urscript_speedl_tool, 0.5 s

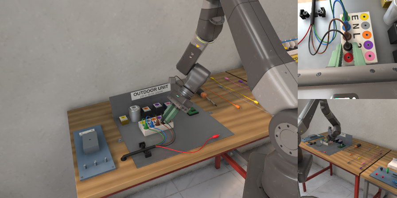R 21 506 790, -66 70 -26, -36 0 93, 21. Base. Camera 1333, -4 46 89, 100 10 0

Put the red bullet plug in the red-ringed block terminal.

speedl(in_tool([0.011, 0.002, -0.058, 0.10, -0.12, 0.08]), a=5)
rq_move(212)
set_base([0.000, 0.000, 0.000])
